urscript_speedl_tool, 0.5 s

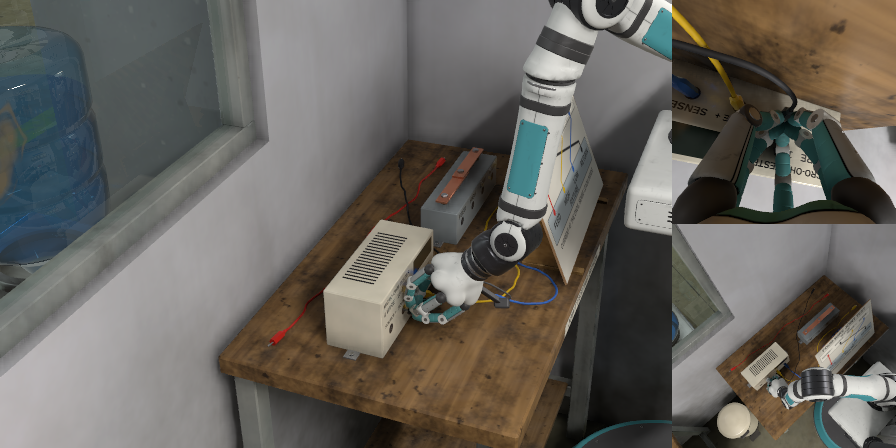R 96 1012 1399, -62 73 29, -72 -39 -57, 3, tips 0 -13 146, 14 2 147, 3 5 143, -7 7 145, -4 -3 142. Base. Camera 1069, -2 51 86, 100 5 0

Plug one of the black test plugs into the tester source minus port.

speedl(in_tool([-0.005, 0.004, 0.007, 0.00, 0.00, 0.00]), a=5)
rq_move(247)
set_thumb([0.000, 0.000, 0.000])
set_index([0.000, 0.000, 0.000])
set_middle([0.000, 0.000, 0.000])
set_ring([0.000, 0.000, 0.000])
set_little([0.000, 0.000, 0.000])
set_base([0.000, 0.000, 0.000])
